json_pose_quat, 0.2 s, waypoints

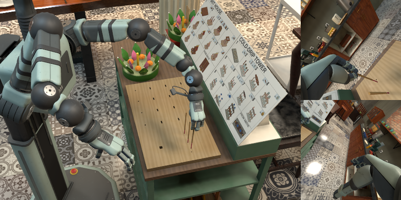R 443 -332 438, 0 0 -100, 100 0 0, 81, tips 13 -10 103, 18 89 104, 3 90 105, -11 90 102. L 627 73 182, 0 0 -100, -39 92 0, 0, tips 13 -33 104, 20 -41 105, 5 -46 105, -8 -34 55. Base. Camera 695 -875 1214, -19 71 -68, 97 24 -2
{"right": {"position": [0.443, -0.332, 0.438], "rotation": [0.001, -0.707, -0.707, 0.000], "gripper": 0.081, "thumb": [0.013, -0.010, 0.103], "index": [0.018, 0.089, 0.104], "middle": [0.003, 0.090, 0.105], "ring": [-0.011, 0.090, 0.102]}, "left": {"position": [0.627, 0.073, 0.182], "rotation": [0.001, 0.199, -0.980, 0.000], "gripper": 0.000, "thumb": [0.013, -0.033, 0.104], "index": [0.020, -0.041, 0.105], "middle": [0.005, -0.046, 0.105], "ring": [-0.008, -0.034, 0.055]}, "base": [0.000, 0.000, 0.000]}

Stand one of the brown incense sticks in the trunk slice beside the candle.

{"right": {"rotation": [0.001, -0.707, -0.707, 0.001]}, "left": {"position": [0.626, 0.072, 0.203], "rotation": [0.001, 0.199, -0.980, -0.001], "thumb": [0.013, -0.034, 0.104]}}
